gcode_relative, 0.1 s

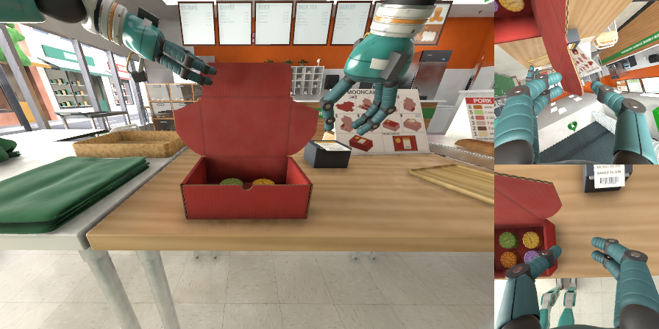R 542 -200 178, 41 1 -91, 0 -100 -1, 45, tips 0 -32 145, 12 30 147, -12 31 147. L 622 94 285, 42 -82 -38, 89 27 38, 43, tips 0 30 146, 12 -30 147, -12 -30 147. Base. Head 0 22. Camera 201 0 228, 93 0 -38, 0 -100 0

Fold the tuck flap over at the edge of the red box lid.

T1 G91 G1 X0.0 Y0.0 Z0.0 A0.0 B0.0 C0.0 S44.7
T2 G91 G1 X0.0 Y0.0 Z0.0 A0.0 B0.0 C0.0 S34.0
T2 M100 (thumb) 0.0 -2.9 0.0
T2 M100 (index) 0.0 1.7 0.0
T2 M100 (middle) 0.0 1.7 0.0
